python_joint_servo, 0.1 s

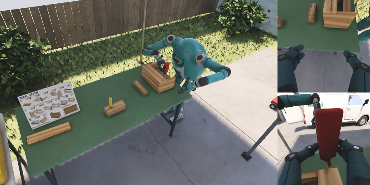R joints 74 39 -38 119 75 -41 87, 440 129 290, 14 97 -21, 99 -14 3, 34, tips 0 -20 141, 12 32 148, -12 32 149. L joints 68 105 -44 86 141 -84 4, 463 410 252, 10 -60 -79, -99 -5 -9, 107, tips 0 63 146, 12 -61 147, -12 -61 147. Torso joints 422. Base. Camera 1529 1197 1359, -43 -59 -68, -83 55 5
right.servo_j([1.291, 0.678, -0.661, 2.071, 1.304, -0.712, 1.524])
right.gripper.move(0.034)
right.move_thumb(0.000, -0.020, 0.141)
right.move_index(0.012, 0.032, 0.148)
right.move_middle(-0.012, 0.032, 0.149)
left.servo_j([1.195, 1.829, -0.774, 1.494, 2.454, -1.459, 0.067])
left.gripper.move(0.107)
left.move_thumb(0.000, 0.063, 0.146)
left.move_index(0.012, -0.061, 0.147)
left.move_middle(-0.012, -0.061, 0.147)
torso.move(0.422)
base.move(0.000, 0.000, 0.000)

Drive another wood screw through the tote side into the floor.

right.servo_j([1.280, 0.676, -0.672, 2.072, 1.271, -0.727, 1.555])
right.gripper.move(0.019)
right.move_thumb(0.000, 0.013, 0.123)
right.move_index(0.012, -0.007, 0.133)
right.move_middle(-0.012, -0.008, 0.133)
left.servo_j([1.199, 1.825, -0.772, 1.489, 2.451, -1.464, 0.069])
